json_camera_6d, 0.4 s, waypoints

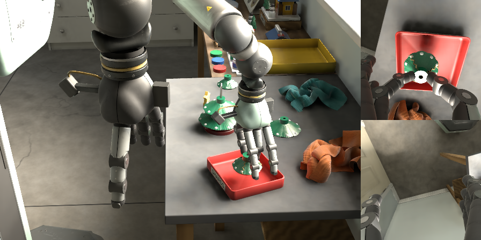R -69 63 700, 2 86 51, 19 -50 85, 126, tips 0 -75 145, 23 74 147, 0 74 147, -23 74 147. L 158 76 1123, 2 86 50, -36 -46 81, 16, tips 0 18 144, 23 -78 145, 0 -16 146, -23 -79 144. Camera 1461, -2 -86 -50
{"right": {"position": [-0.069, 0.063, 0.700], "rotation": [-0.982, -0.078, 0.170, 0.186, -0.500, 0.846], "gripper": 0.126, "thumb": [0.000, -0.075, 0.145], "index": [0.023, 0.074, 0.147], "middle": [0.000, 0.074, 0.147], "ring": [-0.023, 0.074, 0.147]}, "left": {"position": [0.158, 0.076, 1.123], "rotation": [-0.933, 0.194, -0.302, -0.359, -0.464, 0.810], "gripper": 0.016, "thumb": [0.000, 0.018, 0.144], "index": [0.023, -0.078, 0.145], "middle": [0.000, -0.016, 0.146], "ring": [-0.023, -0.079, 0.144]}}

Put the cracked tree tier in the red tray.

{"right": {"position": [-0.069, 0.063, 0.700], "rotation": [-0.982, -0.077, 0.169, 0.185, -0.500, 0.846], "gripper": 0.126, "thumb": [0.000, -0.075, 0.145], "index": [0.023, 0.074, 0.147], "middle": [0.000, 0.074, 0.147], "ring": [-0.023, 0.074, 0.147]}, "left": {"position": [0.160, 0.106, 1.143], "rotation": [-0.943, 0.176, -0.284, -0.334, -0.465, 0.820], "gripper": 0.001, "thumb": [0.000, -0.004, 0.134], "index": [0.023, -0.078, 0.145], "middle": [0.000, 0.017, 0.128], "ring": [-0.023, -0.079, 0.144]}}
